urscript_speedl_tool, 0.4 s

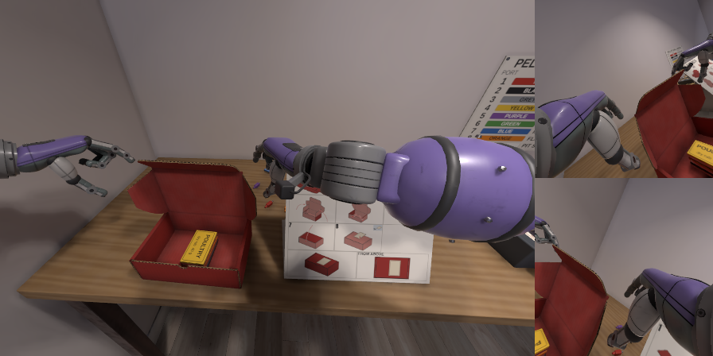R -12 240 364, -38 83 39, -29 -52 81, 49, tips 15 3 125, 15 90 126, 7 44 74, -10 41 66. L -338 239 364, 45 84 30, -45 51 -74, 49, tips 15 -3 125, 15 -91 125, 6 -44 74, -10 -40 66. Base. Head 6 34. Camera 470, 0 56 83, 100 0 0

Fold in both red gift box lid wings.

speedl(in_tool([0.000, 0.000, 0.000, 0.00, 0.00, 0.00]), a=5) # right
rq_move(125) # right
set_thumb([0.000, 0.000, 0.000]) # right
set_index([0.000, 0.000, 0.000]) # right
set_middle([0.000, 0.000, 0.000]) # right
set_ring([0.000, 0.000, 0.000]) # right
speedl(in_tool([-0.014, -0.054, 0.030, 0.00, 0.00, -0.01]), a=5) # left
rq_move(126) # left
set_thumb([0.000, 0.000, 0.000]) # left
set_index([0.000, 0.000, 0.000]) # left
set_middle([0.000, 0.000, 0.000]) # left
set_ring([0.000, 0.000, 0.000]) # left
set_base([0.000, 0.000, 0.000])
set_head([0.00, 0.00])
